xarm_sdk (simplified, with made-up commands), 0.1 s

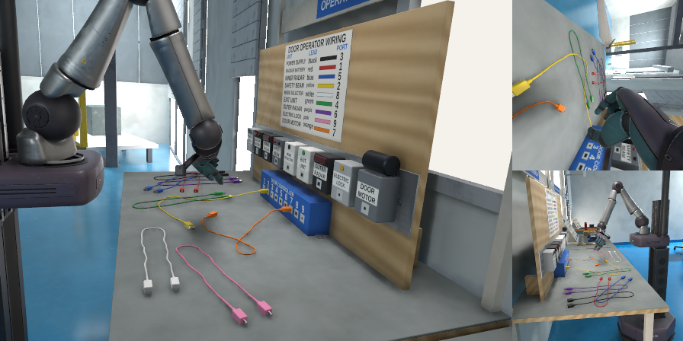R 460 124 129, 59 33 -74, -43 90 6, 16, tips 15 25 124, 15 69 126, 6 43 74, -10 40 66, -21 39 59. Base. Camera 227 -926 392, 32 92 -21, 95 -31 6
arm.set_servo_cartesian([460.1, 123.9, 129.3, 175.2, 42.3, -157.9])
arm.set_gripper_position(141)
arm.move_thumb(14.8, 25.1, 124.1)
arm.move_index(15.4, 68.9, 125.5)
arm.move_middle(6.5, 43.1, 74.1)
arm.move_ring(-10.1, 40.3, 65.6)
arm.move_little(-21.3, 38.9, 59.2)
base.move(0.0, 0.0, 0.0)

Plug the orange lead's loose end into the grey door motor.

arm.set_servo_cartesian([446.7, 132.2, 131.4, 178.8, 45.8, -146.0])
arm.set_gripper_position(139)
arm.move_thumb(14.9, 25.0, 124.1)
arm.move_index(15.3, 68.9, 125.5)
arm.move_middle(6.3, 43.1, 74.0)
arm.move_ring(-10.2, 40.5, 65.0)
arm.move_little(-21.0, 39.0, 59.3)
base.move(-0.1, 0.0, 0.0)
